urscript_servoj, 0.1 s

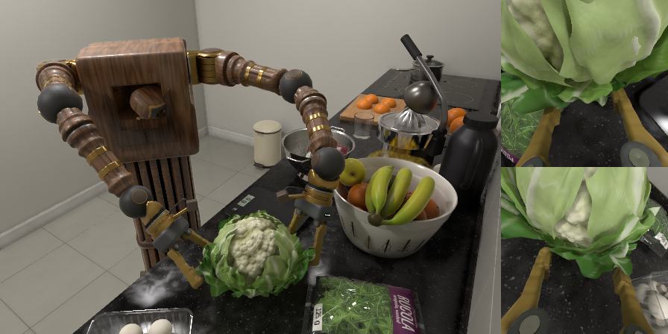R joints 98 -14 29 55 58 -9 62, 628 144 58, 43 64 -63, 89 -41 19, 100. L joints 90 45 69 55 125 55 -75, 630 363 62, 26 -35 -90, -93 -33 -14, 80. Torso joints 498. Camera 1186 157 621, -85 15 -50, 19 98 -3
servoj([1.7099, -0.2474, 0.5145, 0.9602, 1.0186, -0.1533, 1.0875]) # right
rq_move(0) # right
servoj([1.5657, 0.7889, 1.2024, 0.9636, 2.1767, 0.9513, -1.3040]) # left
rq_move(51) # left
set_torso([0.498])

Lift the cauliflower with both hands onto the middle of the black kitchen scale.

servoj([1.7925, -0.2209, 0.5758, 1.0614, 1.0225, -0.1120, 1.0685]) # right
servoj([1.6484, 0.8266, 1.1808, 1.0697, 2.1411, 0.9725, -1.2257]) # left
rq_move(52) # left
